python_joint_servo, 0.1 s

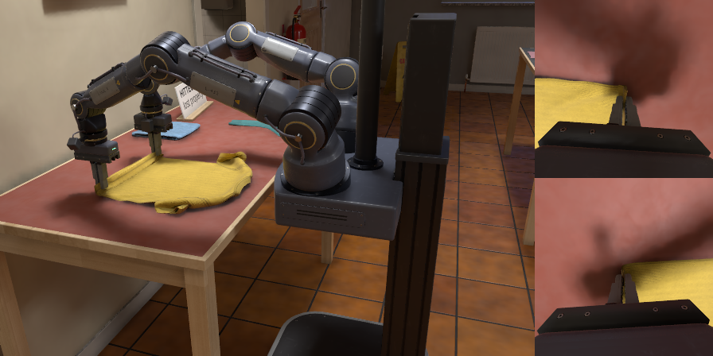R joints 1 73 20 47 -42 70 -67, 655 -128 832, 0 0 -100, -100 0 0, 4. L joints -6 70 -4 47 -18 65 -78, 657 152 833, 0 0 -100, 100 -1 0, 5. Torso joints 522. Base. Camera -196 1183 1364, 31 -87 -38, -94 -33 -2
right.servo_j([0.023, 1.268, 0.343, 0.818, -0.729, 1.214, -1.164])
right.gripper.move(0.004)
left.servo_j([-0.097, 1.228, -0.072, 0.825, -0.311, 1.128, -1.366])
left.gripper.move(0.005)
torso.move(0.522)
base.move(0.000, 0.000, 0.000)

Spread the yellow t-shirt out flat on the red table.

right.servo_j([0.021, 1.287, 0.343, 0.789, -0.728, 1.221, -1.174])
right.gripper.move(0.044)
left.servo_j([-0.093, 1.248, -0.071, 0.797, -0.311, 1.137, -1.371])
left.gripper.move(0.045)
